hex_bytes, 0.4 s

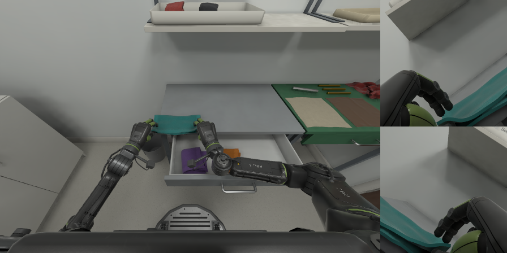R 35 474 390, -22 64 74, -18 -77 61, 15, tips 15 32 124, 24 62 125, 6 62 125, -10 40 65, -22 40 58. L -174 479 389, 20 64 74, -18 76 -62, 15, tips 15 -32 124, 23 -63 125, 6 -62 125, -10 -41 63, -21 -39 59. Base. Head 0 50. Camera 1279, 0 76 64, 100 0 0

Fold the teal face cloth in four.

8227D3782800800800B638037C980080082A7FD7FF8357FE80080080080080080082B831770800800800B5C8018318017FD7D57FE8007C77FF8007FD80C800800800800800800800800
